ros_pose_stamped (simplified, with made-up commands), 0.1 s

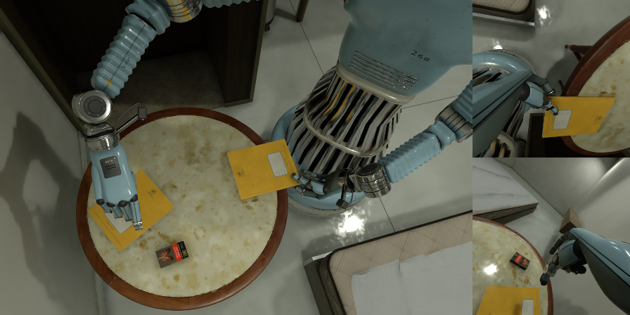R 651 -351 703, 3 -1 -100, 67 74 1, 37, tips 16 47 128, 16 131 128, 7 69 82, -9 63 71, -20 61 62. L 318 -59 506, 2 -100 -8, 0 -8 100, 12, tips 16 -74 127, 25 -102 127, 6 -103 127, -11 -104 123, -28 -106 106. Camera 757 -65 1501, -38 -17 -91, -49 87 4
right_pose: {position: {x: 0.6512, y: -0.3506, z: 0.7031}, orientation: {x: 0.360, y: 0.933, z: 0.001, w: 0.014}}
right_gripper: {position: 0.0367}
right_thumb: {thumb_x: 0.0163, thumb_y: 0.0469, thumb_z: 0.1278}
right_index: {index_x: 0.0160, index_y: 0.1307, index_z: 0.1277}
right_middle: {middle_x: 0.0068, middle_y: 0.0694, middle_z: 0.0819}
right_ring: {ring_x: -0.0090, ring_y: 0.0628, ring_z: 0.0713}
right_little: {little_x: -0.0204, little_y: 0.0609, little_z: 0.0624}
left_pose: {position: {x: 0.3180, y: -0.0593, z: 0.5058}, orientation: {x: 0.733, y: 0.007, z: 0.007, w: 0.680}}
left_gripper: {position: 0.0124}
left_thumb: {thumb_x: 0.0161, thumb_y: -0.0738, thumb_z: 0.1265}
left_index: {index_x: 0.0249, index_y: -0.1024, index_z: 0.1273}
left_middle: {middle_x: 0.0063, middle_y: -0.1032, middle_z: 0.1271}
left_ring: {ring_x: -0.0111, ring_y: -0.1038, ring_z: 0.1226}
left_little: {little_x: -0.0278, little_y: -0.1064, little_z: 0.1061}

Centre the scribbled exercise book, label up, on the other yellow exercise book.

right_pose: {position: {x: 0.6512, y: -0.3505, z: 0.7031}, orientation: {x: 0.360, y: 0.933, z: 0.001, w: 0.014}}
right_gripper: {position: 0.0362}
right_thumb: {thumb_x: 0.0165, thumb_y: 0.0471, thumb_z: 0.1277}
right_index: {index_x: 0.0165, index_y: 0.1309, index_z: 0.1272}
right_middle: {middle_x: 0.0069, middle_y: 0.0691, middle_z: 0.0812}
right_ring: {ring_x: -0.0097, ring_y: 0.0629, ring_z: 0.0715}
right_little: {little_x: -0.0195, little_y: 0.0610, little_z: 0.0623}
left_pose: {position: {x: 0.3179, y: -0.0592, z: 0.5056}, orientation: {x: 0.733, y: 0.007, z: 0.007, w: 0.680}}
left_gripper: {position: 0.0079}
left_thumb: {thumb_x: 0.0161, thumb_y: -0.0737, thumb_z: 0.1266}
left_index: {index_x: 0.0249, index_y: -0.0986, index_z: 0.1273}
left_middle: {middle_x: 0.0063, middle_y: -0.0980, middle_z: 0.1271}
left_ring: {ring_x: -0.0111, ring_y: -0.0987, ring_z: 0.1226}
left_little: {little_x: -0.0278, little_y: -0.1012, little_z: 0.1061}
